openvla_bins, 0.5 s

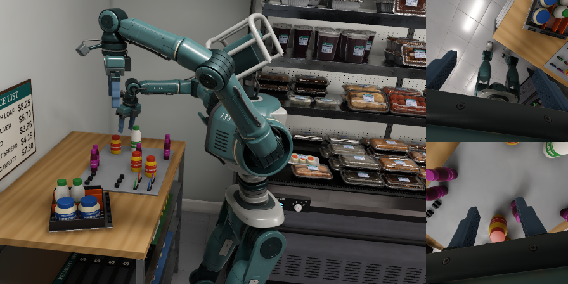R -400 -62 2003, -23 87 44, 57 -24 79, 53. L -277 -125 1225, -8 93 35, -28 -36 89, 110. Base. Camera 850, 7 -93 -35

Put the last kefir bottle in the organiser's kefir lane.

144 98 216 127 156 140 124 128 128 128 128 128 128 255 128 128 128
